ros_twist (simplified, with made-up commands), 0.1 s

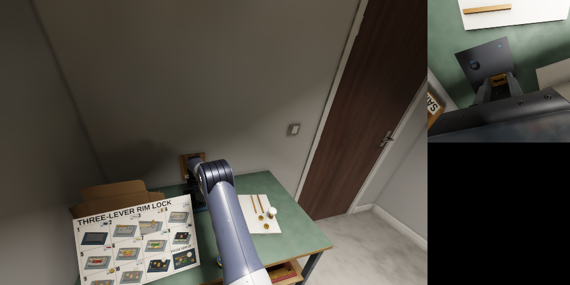R 677 14 91, 0 0 -100, -100 10 0, 36. Base. Camera 29 125 776, 84 -27 -47, -31 -95 0

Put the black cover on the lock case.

twist: {linear: {x: 0.021, y: 0.084, z: -0.040}, angular: {x: -0.06, y: 0.06, z: 0.06}}
gripper: {position: 0.023}
cmd_vel: {linear: {x: 0.000, y: 0.000}, angular: {z: 0.00}}
